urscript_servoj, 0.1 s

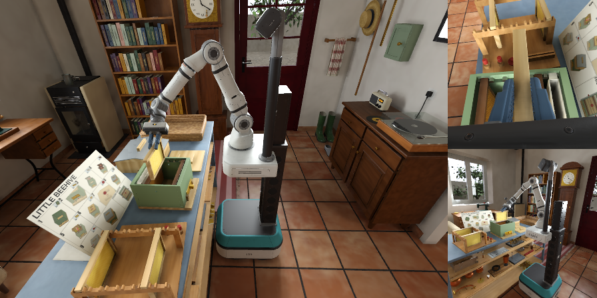R joints -14 16 119 72 55 56, 487 288 1124, 2 81 -58, 100 -3 0, 19. Torso joints 545. Base. Camera 105 1107 1647, 5 -83 -55, -100 -3 -4
servoj([-0.2462, 0.2811, 2.0773, 1.2594, 0.9673, 0.9691])
rq_move(211)
set_torso([0.545])
set_base([0.000, 0.000, 0.0000])

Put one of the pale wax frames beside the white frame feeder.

servoj([-0.2463, 0.2961, 2.0838, 1.2738, 0.9612, 0.9445])
rq_move(255)
